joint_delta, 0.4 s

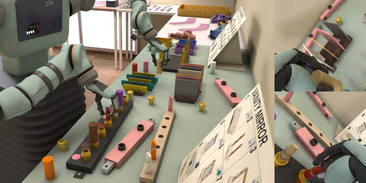R joints 49 31 -59 125 57 -120 110, 406 -31 73, 0 0 -100, 98 18 0, 21, tips 13 23 104, 21 58 105, 5 54 105. L joints 10 111 -37 137 39 -47 105, 365 389 103, 0 0 -100, -99 -15 0, 19, tips 13 -23 104, 20 -54 105, 5 -54 105. Torso joints 221. Base. Camera 889 -613 513, -48 76 -43, 84 54 1

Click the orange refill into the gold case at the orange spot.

R544514555492583477486518t500491500i499507500m500511500 L652275528564718141485485t501489497i499507498m500505498 B500500500
